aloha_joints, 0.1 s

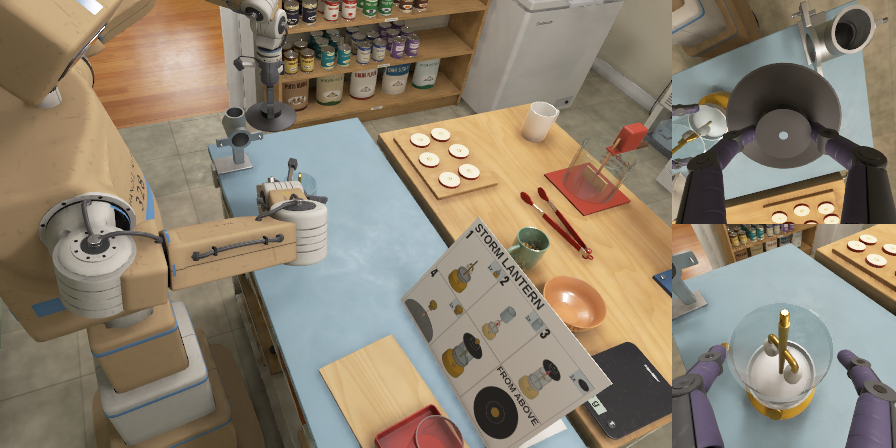R joints 80 2 -118 84 -13 -31 -162, 470 94 163, 51 57 -64, 75 -67 0, 117, tips 0 -68 146, 0 65 147. L joints 114 25 -126 74 -71 27 26, 476 309 279, 0 0 -100, 35 94 0, 48, tips 0 32 146, 0 -32 146. Torso joints 694. Base. Camera 100 -731 1059, 34 58 -74, 90 -43 8
[1.988, 0.439, -2.202, 1.287, -1.242, 0.479, 0.452, 0.38, 0.000, 0.032, 0.146, 0.000, -0.032, 0.146, 1.398, 0.027, -2.064, 1.459, -0.234, -0.537, -2.828, 0.93, 0.000, -0.068, 0.146, 0.000, 0.065, 0.147, 0.694, 0.000, 0.000, 0.000]

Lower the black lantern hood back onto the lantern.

[1.989, 0.439, -2.201, 1.289, -1.243, 0.479, 0.453, 0.26, 0.000, 0.007, 0.138, 0.000, 0.003, 0.133, 1.440, 0.089, -2.053, 1.596, -0.262, -0.595, -2.802, 0.94, 0.000, -0.068, 0.146, 0.000, 0.068, 0.147, 0.694, 0.000, 0.000, 0.000]
